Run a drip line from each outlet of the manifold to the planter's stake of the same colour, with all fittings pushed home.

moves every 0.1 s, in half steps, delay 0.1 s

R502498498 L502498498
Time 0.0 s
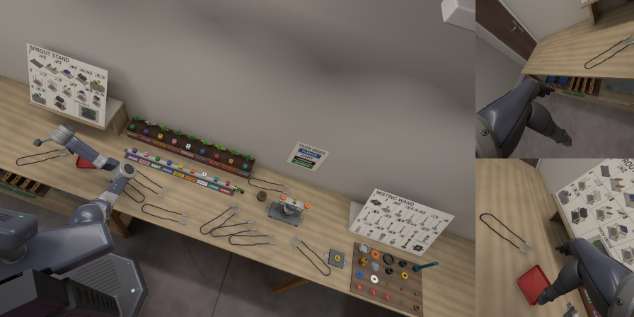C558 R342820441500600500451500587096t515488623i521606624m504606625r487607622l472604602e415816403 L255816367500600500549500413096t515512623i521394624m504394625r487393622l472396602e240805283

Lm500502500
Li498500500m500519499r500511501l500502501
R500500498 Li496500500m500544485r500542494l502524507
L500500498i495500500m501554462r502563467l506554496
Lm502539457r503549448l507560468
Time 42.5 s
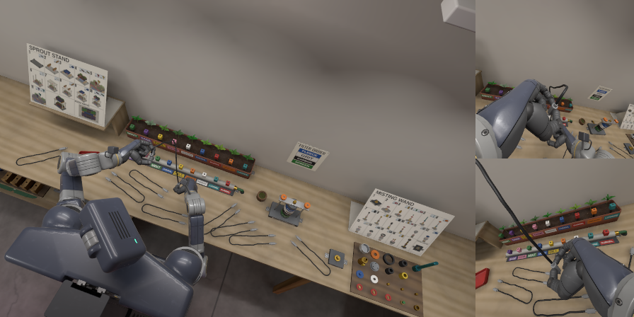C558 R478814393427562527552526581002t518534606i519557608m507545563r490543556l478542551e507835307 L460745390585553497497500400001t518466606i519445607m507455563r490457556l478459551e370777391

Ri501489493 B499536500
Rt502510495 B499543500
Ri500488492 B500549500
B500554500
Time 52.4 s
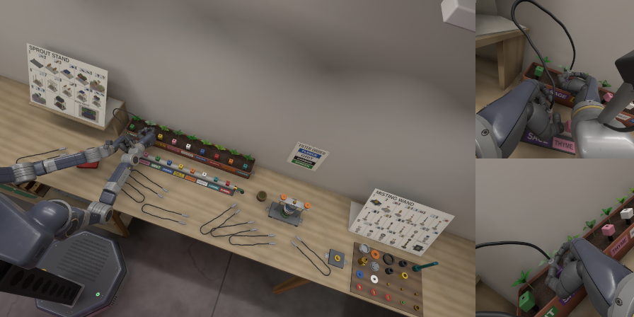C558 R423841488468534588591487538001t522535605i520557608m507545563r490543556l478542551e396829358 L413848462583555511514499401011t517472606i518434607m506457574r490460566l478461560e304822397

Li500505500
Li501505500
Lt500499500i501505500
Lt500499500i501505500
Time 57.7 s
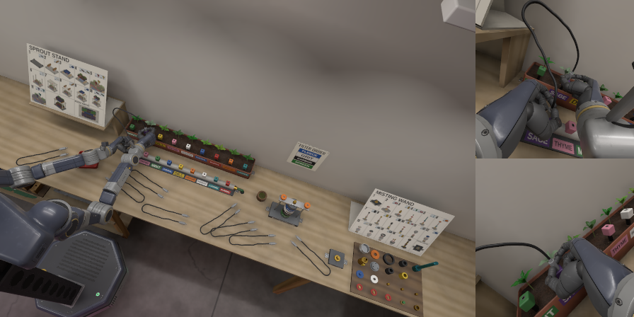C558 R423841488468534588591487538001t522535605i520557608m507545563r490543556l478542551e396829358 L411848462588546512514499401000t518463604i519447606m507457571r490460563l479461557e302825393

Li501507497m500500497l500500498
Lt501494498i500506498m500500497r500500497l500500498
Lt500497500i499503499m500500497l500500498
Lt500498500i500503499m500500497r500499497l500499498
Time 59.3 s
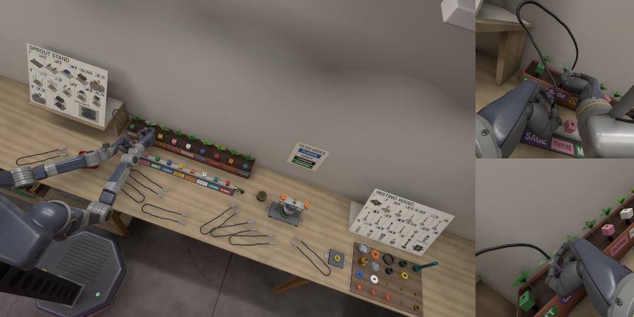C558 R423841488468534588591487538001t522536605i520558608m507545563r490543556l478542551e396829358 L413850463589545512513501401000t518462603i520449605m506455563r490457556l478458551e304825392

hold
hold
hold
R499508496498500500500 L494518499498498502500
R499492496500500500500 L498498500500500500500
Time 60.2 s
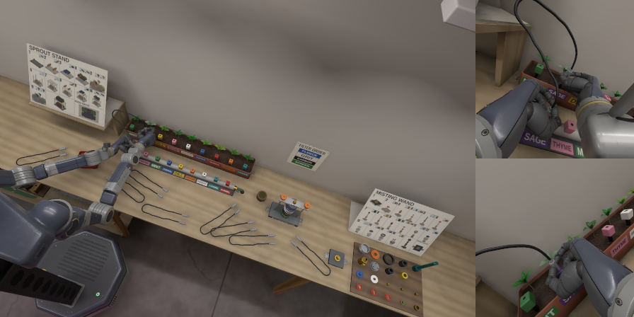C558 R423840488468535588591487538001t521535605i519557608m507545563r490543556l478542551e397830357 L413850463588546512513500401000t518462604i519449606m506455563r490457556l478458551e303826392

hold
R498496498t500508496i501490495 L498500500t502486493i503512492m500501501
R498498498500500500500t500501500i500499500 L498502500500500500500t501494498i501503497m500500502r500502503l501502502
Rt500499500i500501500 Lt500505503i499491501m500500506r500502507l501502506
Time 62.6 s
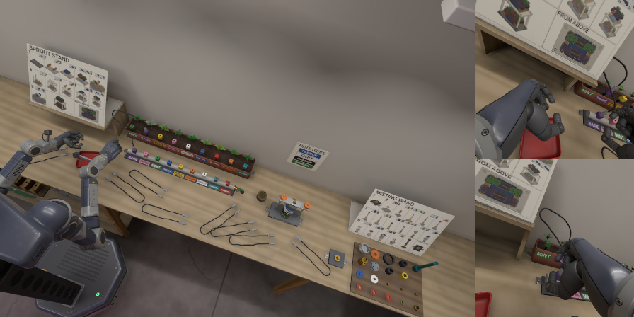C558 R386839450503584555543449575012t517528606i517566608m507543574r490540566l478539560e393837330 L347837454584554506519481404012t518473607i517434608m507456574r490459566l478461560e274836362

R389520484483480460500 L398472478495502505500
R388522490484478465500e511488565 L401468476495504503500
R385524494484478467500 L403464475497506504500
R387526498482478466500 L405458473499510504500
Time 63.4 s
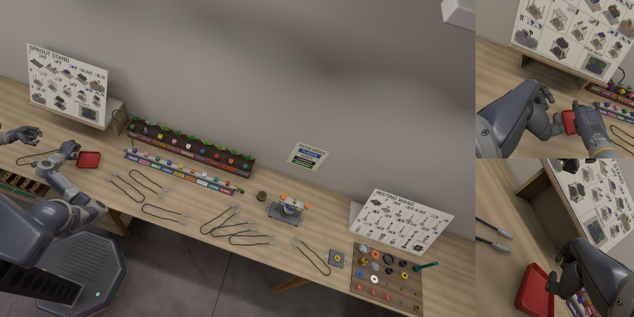C558 R335851448537586537485466593012t517528606i517566608m507543574r490540566l478539560e387827363 L304819442583556497508483402012t518473607i517434608m507456574r490459566l478461560e270836357

R408532512475476471500 L430448471515520497500e445484511
R425532511472474473500 L432452474517520493500e450484507
R443532510472476475500 L435458476517520493500
R466524506479482482500 L452470483513516494500
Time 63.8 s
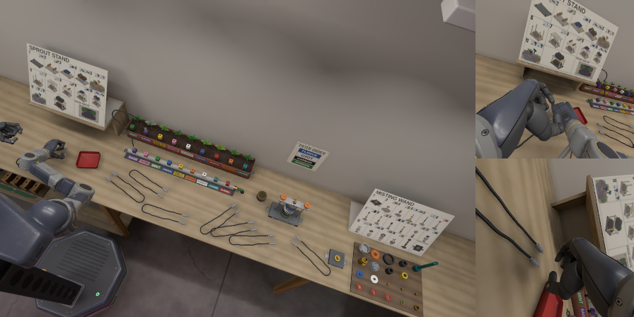C558 R319858450548583528466488593012t517528606i517566608m507543574r490540566l478539560e375819373 L290809437584554492495494400012t518473607i517434608m507456574r490459566l478461560e261833359

R483514503486488489500 L470484489507510497500
R496506499 L487492494504504499500
R500500498498498500500
hold
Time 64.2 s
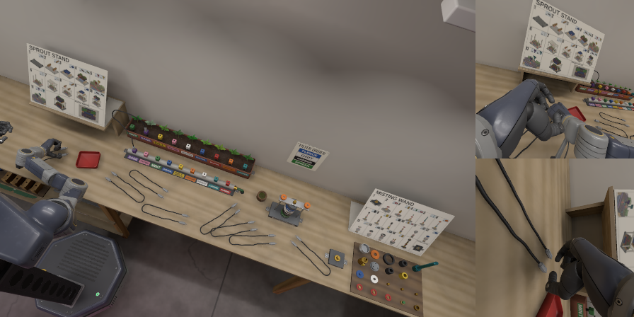C558 R315861451553582524458500591012t517528606i517566608m507543574r490540566l478539560e368814376 L284806435584553490488500401012t518473607i517434608m507456574r490459566l478461560e256831359

hold
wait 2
R502500498 L503498496
R504500499 L503498494
hold
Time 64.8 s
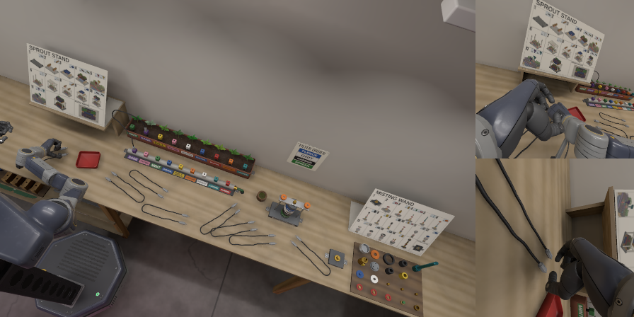C558 R316861451552582524458500591012t517528606i517566608m507543574r490540566l478539560e368814376 L284806435584553490488500401012t518473607i517434608m507456574r490459566l478461560e256831359

hold
hold
R505522493500504500500
R508542489502506498500
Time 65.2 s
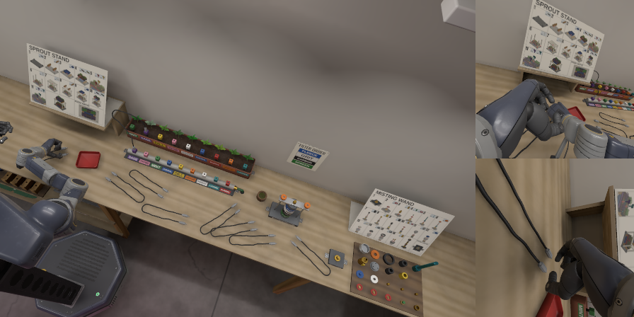C558 R316863451553582523459500591012t517528606i517566608m507543574r490540566l478539560e368814375 L284806435584553490488500401012t518473607i517434608m507456574r490459566l478461560e256831359

R508538489502504498500
R503522492
R503512492
R503506492t500504500i500496500
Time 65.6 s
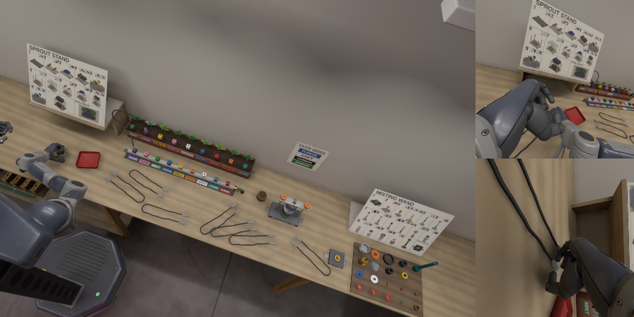C558 R317869449554581523461500592012t517528606i517566608m507543574r490540566l478539560e368816374 L284806435584553490488500401012t518473607i517434608m507456574r490459566l478461560e256831359

R503504494t500505500i500495500
R503504496i501495500
Ri501495500
Rt500501500i501495500
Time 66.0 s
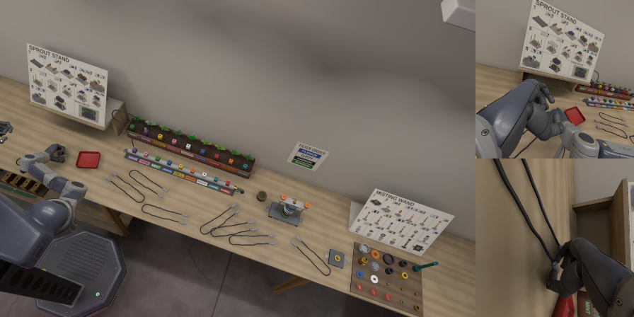C558 R317869449554581523461499592005t517532606i518562608m507543574r490540566l478539560e368816374 L284806435584553490488500401012t518473607i517434608m507456574r490459566l478461560e256831359

Rt500502500i500495500
R503502496t500499500i500499500
R500496498t501505497i501495497m500500498r500501498l501501499
R500484502t501511494i502489494m500500497r500500497l501500497
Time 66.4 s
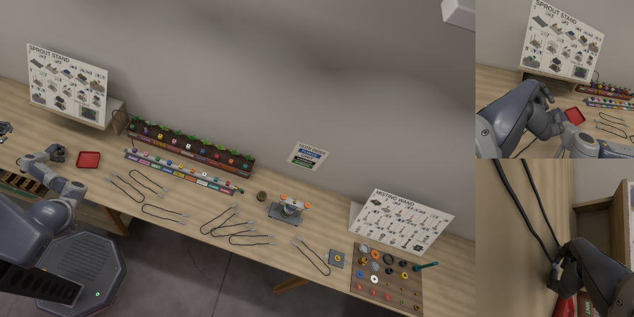C558 R317869449554581523461500592003t518533606i518558607m507543574r490540566l479539560e368816374 L284806435584553490488500401012t518473607i517434608m507456574r490459566l478461560e256831359

R501456504t502513494i503488493m500500497r500500497l501500497
R505432505t501508496i502492496m500500497r500500497l501500497
R515416497499500504500t501505498i499494497m500500497r500500497 L503498496
R526412488500500510500m500500497r500500497l500500498e539504507
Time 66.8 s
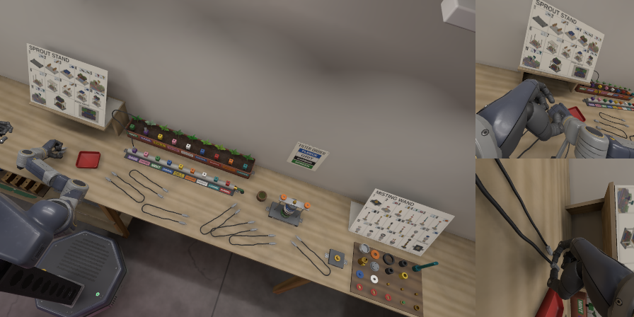C558 R318859450553581523461500592001t517534605i522558608m507543570r490540562l479539556e369815375 L284806435584553490488500401012t518473607i517434608m507456574r490459566l478461560e256831359

R538426482502502523500t501506497i499493496m500500497r500500497l500500498e558518494
R547442478504502533500t501508496i501492495m500500497l500500498
R555454473507502542500t501510494i502490494m500500497r500501497l500501498
R560462472510502548500t501511493i502489493m500500497l500501498
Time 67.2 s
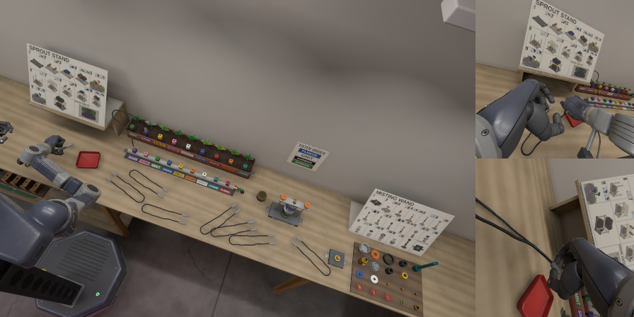C558 R327843445532591526463487592002t518534606i518558608m507543566r491540559l479540553e385822369 L284806435584553490488500401012t518473607i517434608m507456574r490459566l478461560e256831359

R562466468511504551500t501513493i503488492m500501498
R563468464511508553500t501513493i503487491m500501498r499501499l500501499
R565468463511510553500m500501499l500501499
R565464463509512550500t502515493i502484491r500501499
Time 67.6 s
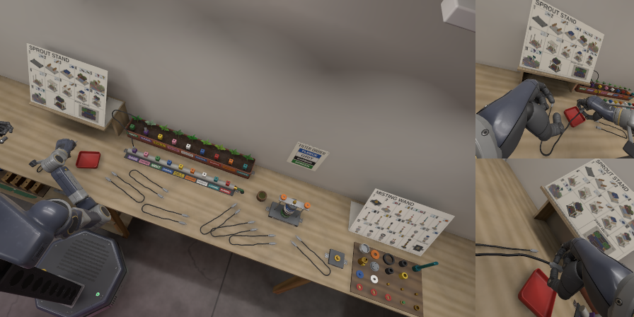C558 R338837439500595532475469592001t518535605i519558607m507544563r490541557l478541552e394832353 L285806435584553490488500401012t518473607i517434608m507456574r490459566l478461560e256831359

R563454464509514550500r500501499l500501499
R559446464509516550500
R553436465507516550500
R546426468503516549500
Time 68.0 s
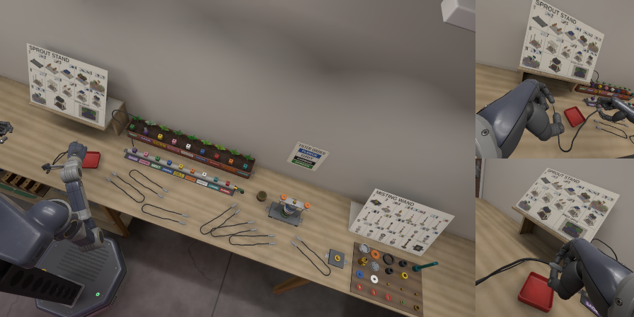C558 R350826432468586541500457590001t518535605i519557608m507545563r490542556l478542551e392837329 L284806435584553490488500401012t518473607i517434608m507456574r490459566l478461560e256831359

R537418472502518547500
R531412475501518543500 L505500497
R524408478497516540500 L519504495
R520404479495514538500 L538510494
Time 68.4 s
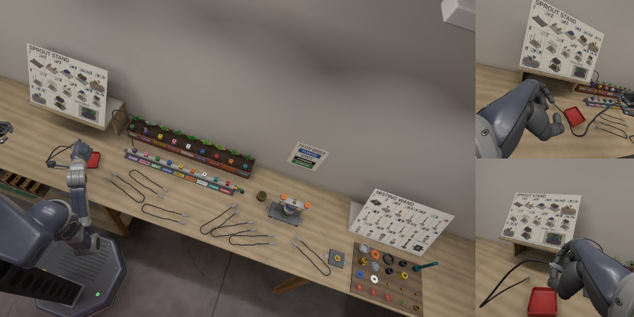C558 R357806426447570548527460588001t518535605i519557608m507545563r490542556l478542551e390838324 L285806435584553490488500401012t518473607i517434608m507456574r490459566l478461560e257832359

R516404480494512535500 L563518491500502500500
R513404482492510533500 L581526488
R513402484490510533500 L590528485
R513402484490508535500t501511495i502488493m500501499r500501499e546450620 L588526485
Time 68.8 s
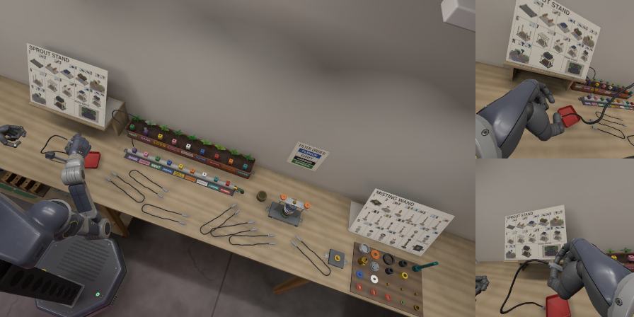C558 R360785423434556550544474586001t518535605i519557608m507545563r490542556l478542551e397835341 L300811433584553489487500401012t518473607i517434608m507456574r490459566l478461560e267835357

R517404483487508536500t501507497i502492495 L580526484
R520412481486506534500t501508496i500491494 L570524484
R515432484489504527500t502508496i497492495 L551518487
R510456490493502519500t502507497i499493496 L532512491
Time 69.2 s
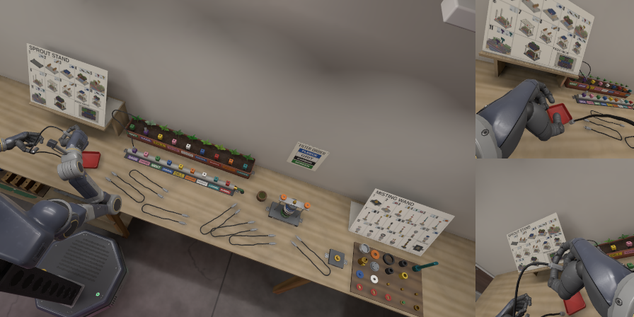C558 R363764419424543550552494585002t517534606i520557608m507546562r490543555l478542551e405822366 L317817430584553489487500401012t518473607i517434608m507456574r490459566l478461560e285838351

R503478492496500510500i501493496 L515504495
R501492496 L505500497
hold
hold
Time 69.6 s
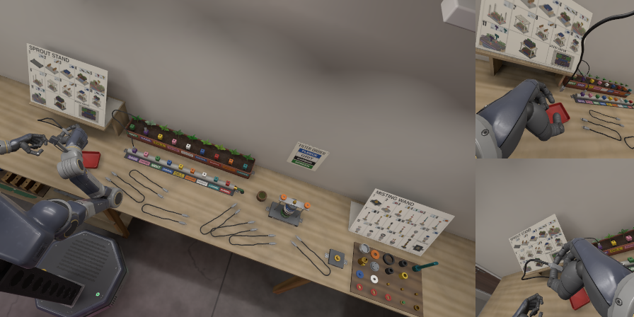C558 R364760418422539549553500585002t518534606i518557608m507546562r490543555l478542551e406817372 L320818429584553489487500401012t518473607i517434608m507456574r490459566l478461560e291837349

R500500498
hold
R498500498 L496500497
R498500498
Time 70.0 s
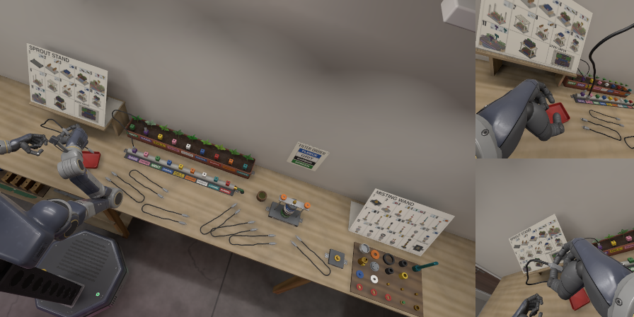C558 R364760419422539549553500585002t518534606i518557608m507546562r490543555l478542551e406817372 L319818429584553489487500401012t518473607i517434608m507456574r490459566l478461560e290837349

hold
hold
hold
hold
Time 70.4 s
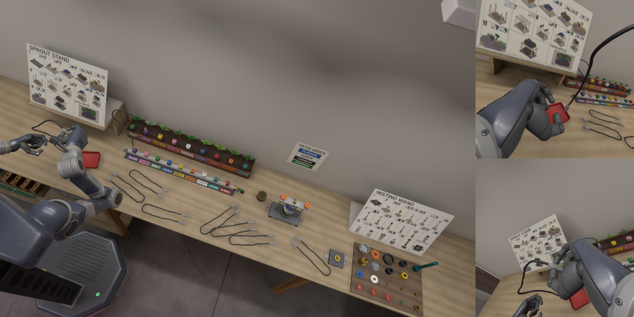C558 R364760419422539549553500585002t518534606i518557608m507546562r490543555l478542551e406817372 L319818429584553489487500401012t518473607i517434608m507456574r490459566l478461560e290837349

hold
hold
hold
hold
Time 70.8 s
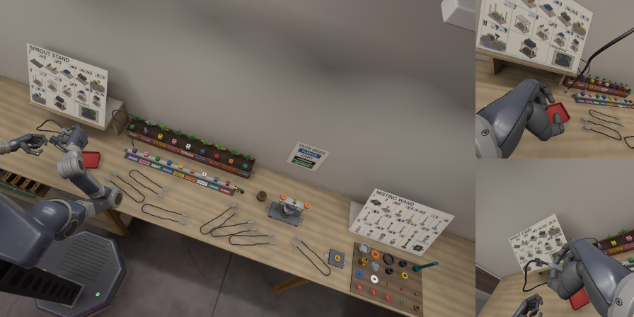C558 R364760419422539549553500585002t518534606i518557608m507546562r490543555l478542551e406817372 L319818429584553489487500401012t518473607i517434608m507456574r490459566l478461560e290837349

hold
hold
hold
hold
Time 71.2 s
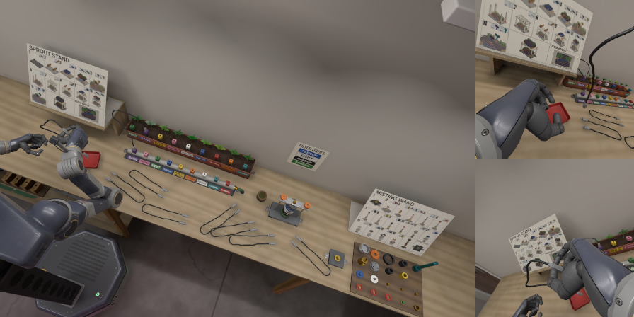C558 R364760419422539549553500585002t518534606i518557608m507546562r490543555l478542551e406817372 L319818429584553489487500401012t518473607i517434608m507456574r490459566l478461560e290837349

hold
hold
hold
hold
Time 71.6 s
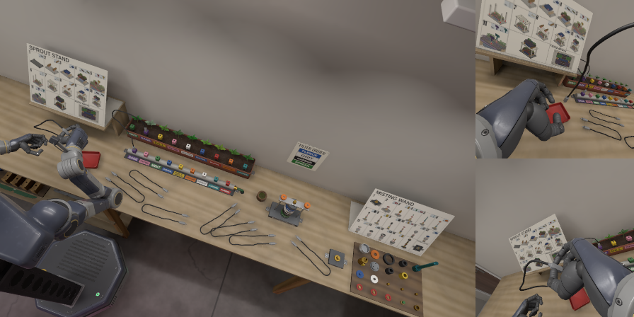C558 R364760419422539549553500585002t518534606i518557608m507546562r490543555l478542551e406817372 L319818429584553489487500401012t518473607i517434608m507456574r490459566l478461560e290837349

hold
hold
hold
hold
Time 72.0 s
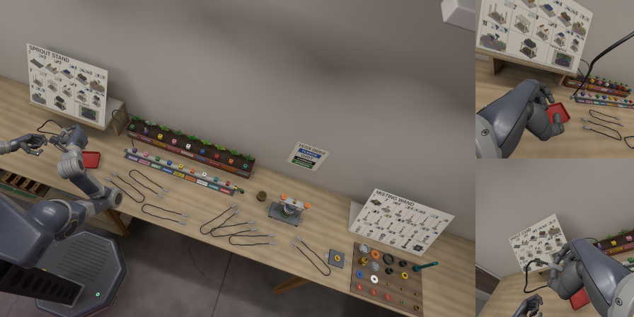C558 R364760419422539549553500585002t518534606i518557608m507546562r490543555l478542551e406817372 L319818429584553489487500401012t518473607i517434608m507456574r490459566l478461560e290837349

hold
hold
hold
hold
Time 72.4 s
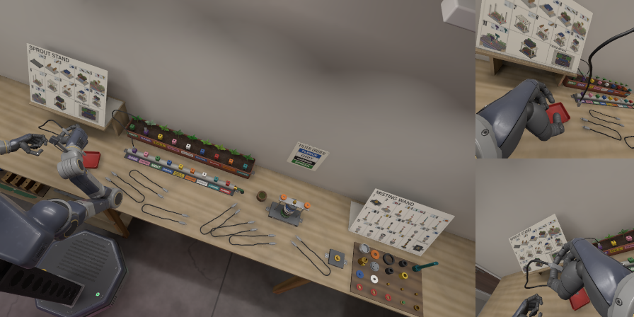C558 R364760419422539549553500585002t518534606i518557608m507546562r490543555l478542551e406817372 L319818429584553489487500401012t518473607i517434608m507456574r490459566l478461560e290837349

hold
hold
hold
hold
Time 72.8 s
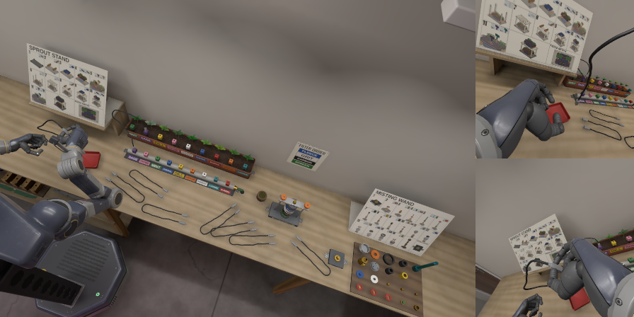C558 R364760419422539549553500585002t518534606i518557608m507546562r490543555l478542551e406817372 L319818429584553489487500401012t518473607i517434608m507456574r490459566l478461560e290837349

hold
hold
hold
hold
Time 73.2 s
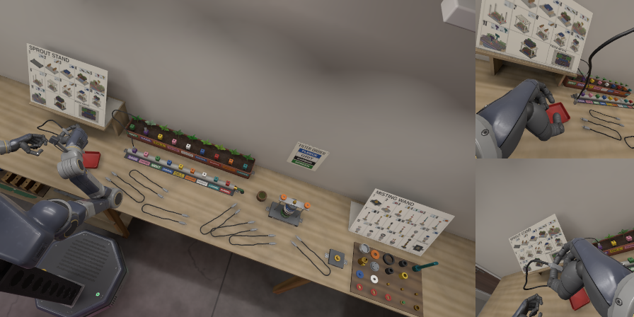C558 R364760419422539549553500585002t518534606i518557608m507546562r490543555l478542551e406817372 L319818429584553489487500401012t518473607i517434608m507456574r490459566l478461560e290837349

hold
hold
hold
hold
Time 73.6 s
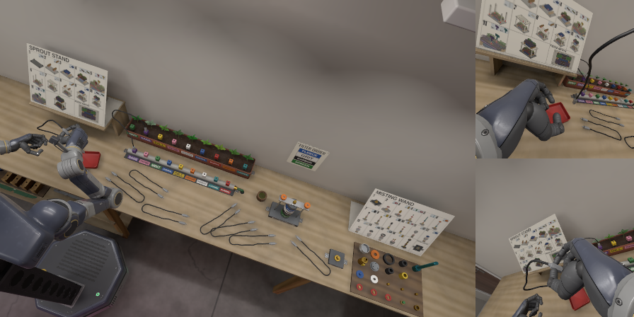C558 R364760419422539549553500585002t518534606i518557608m507546562r490543555l478542551e406817372 L319818429584553489487500401012t518473607i517434608m507456574r490459566l478461560e290837349

hold
hold
hold
hold
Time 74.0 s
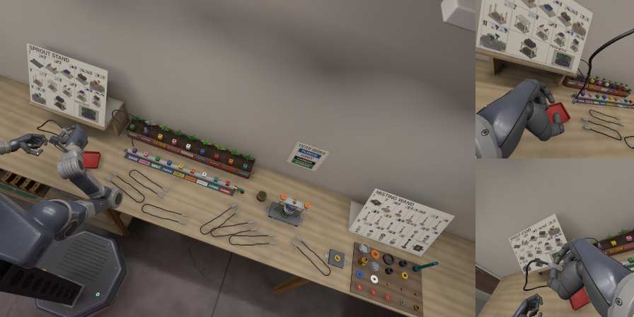C558 R364760419422539549553500585002t518534606i518557608m507546562r490543555l478542551e406817372 L319818429584553489487500401012t518473607i517434608m507456574r490459566l478461560e290837349

hold
hold
Rt502509496i502491495m500499501r500500501 L512504502501502496500t499504500i499496500
Rt502514493i503487492l500500501 L525512506499504492500
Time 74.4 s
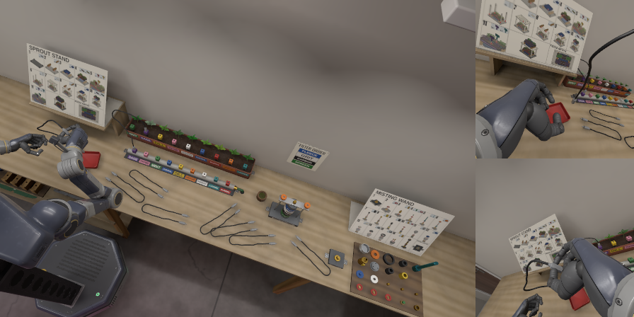C558 R364760419422539549553500585002t518534606i518557608m507546562r490543555l478542551e406817372 L320818429584553489487500401012t518473607i517434608m507456574r490459566l478461560e290837349

Rt502515492i503486491 L542524516501508484500
Rt502515492i503485490 L557536524502512478500
Rt502515492l501500500 L568546530504514476500
L575550536506512477500
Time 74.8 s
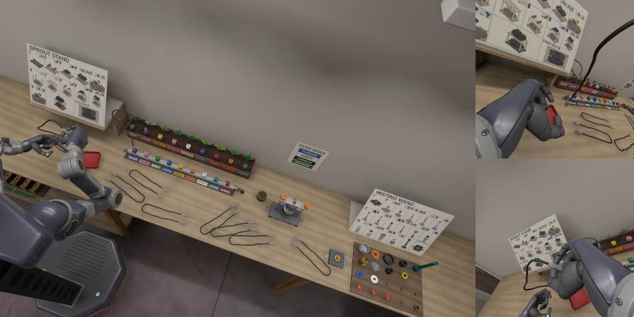C558 R364760419422539549553500585001t518535606i519557608m507545563r490543556l478542551e406817372 L332826434590539481478504402018t517476607i517430608m507456574r490459566l478461560e291837348

L584546531508510479500
L587538524507508483500
L571524511504504489500
L549510500
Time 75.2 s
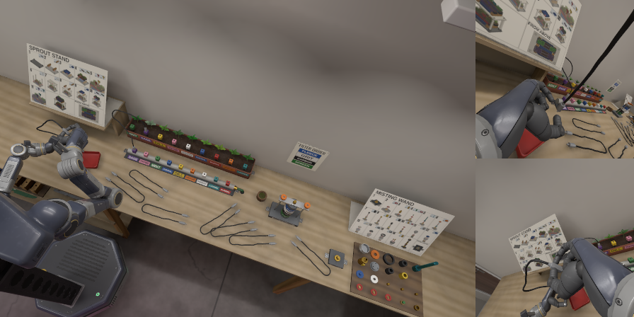C558 R364760419422539549553500585001t518535606i520557608m507545563r490543556l478542551e406817372 L349833440593529476472510404018t517476607i517430608m507456574r490459566l478461560e284838351

L525500498502500498500
L507498497
hold
hold
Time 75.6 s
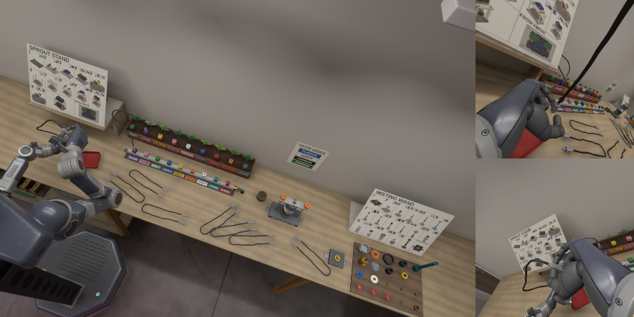C558 R364760418422539549553500585001t518535606i520557608m507545563r490543556l478542551e406817372 L353834439593528476472512405018t517476607i517430608m507456574r490459566l478461560e282838352

hold
hold
hold
hold
L502494498502498502500t501497500i501504500
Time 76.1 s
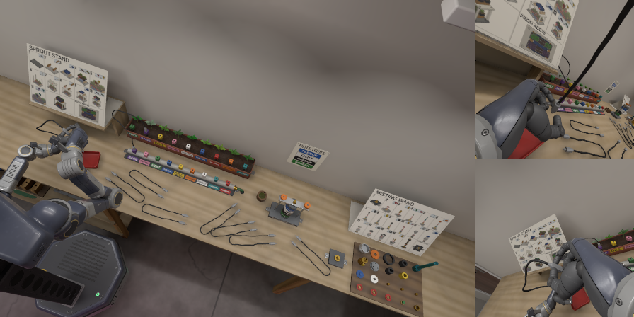C558 R364760419422539549553500585001t518535606i520557608m507545563r490543556l478542551e406817372 L353834440593528476472512405018t517476607i517430608m507456574r490459566l478461560e282838352

L504488499504498503500t501495500i501505500
L505490497504500503500i501505500
Lt500497500i500505500
Li500505500
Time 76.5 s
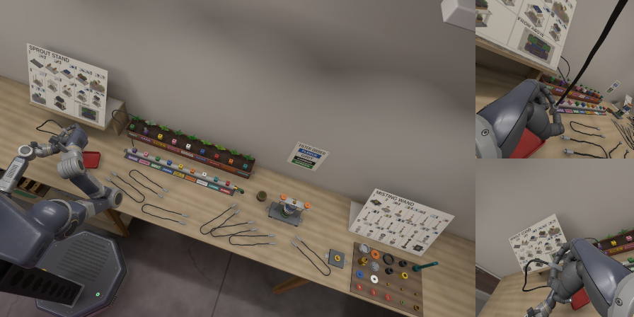C558 R364760419422539549553500585001t518535606i520557608m507545563r490543556l478542551e406817372 L354832440593530478473513405011t518472607i518435608m507456574r490459566l478461560e282838352

L498500498t500498500i501505500
Lt500497500i501506500
Lt500496500i501506500
Lt500496500i500506500
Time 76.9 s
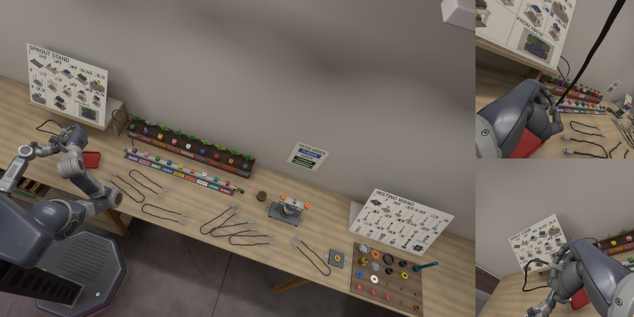C558 R364760419422539549553500585001t518535606i520557608m507545563r490543556l478542551e406817372 L354832440593530478473513405005t517469607i519442609m507456574r490459566l478461560e282838352

Lt500498498i500503497
Lt501491494i502509493m500500497r500500497l501499498
Lt502485491i503514489
Lt502485492i503515490m500500497r500500497l501500497
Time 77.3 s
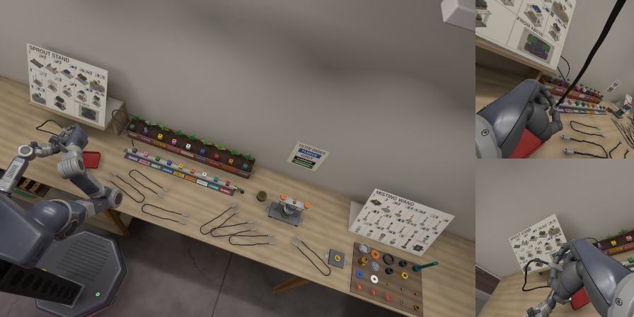C558 R364760419422539549553500585001t518535606i520557608m507545563r490543556l478542551e406817372 L354832440593530478473513405002t517467606i519443608m507456574r490459565l479461559e282838352

Lt502485493i503517490m500500497r500500497l500500498
R500506500502500502500 L500490498m500500497r500500497l500500498e487498506
R502516502503498505500 L498476498m500500497r500500497l500500498e482498509
R505532505505494507500 L494452497502498502500t502485492m500500497r500500497l501499498e479498513
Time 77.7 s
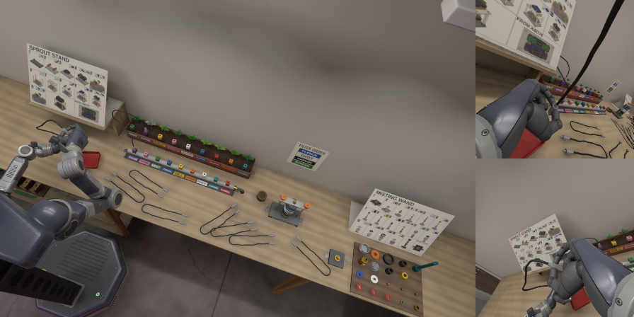C558 R364761419421538549553500585001t518535606i520557608m507545563r490543556l478542551e405820368 L354831440593530478473513405001t517466606i519444608m507456569r490459561l479460556e280837353

R509550508508492510500 L495428493503496505500e470498521
R512566510512492512500 L494414491503494509500m500500497r500499497l500499498e460496532
R514578515514492513500t503517491i503483489 L492410488504492513500
R515584517514494513500t503515492i502484490 L492412486504492513500m500500497l500500498
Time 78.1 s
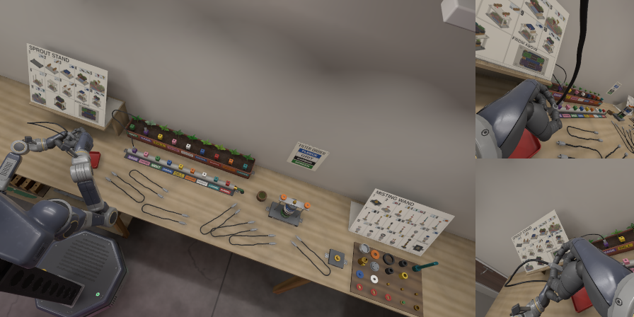C558 R366771421417530546548498588001t518535606i520557608m507545563r490543556l478542551e400832350 L353818439592534481475513404001t517466606i519444608m507456566r490459558l479459553e275837356

R517588517514498515500t503518490i503482488 L494418487502492513500
R513588519514500515500t503521487i505480485 L496420487498490510500i504517488m500499498r499499499l500499499
R511586518514502515500t503524485i505477482 L498418487496490510500
R507586516512506514500t504527482i506475479 L500418488497492508500
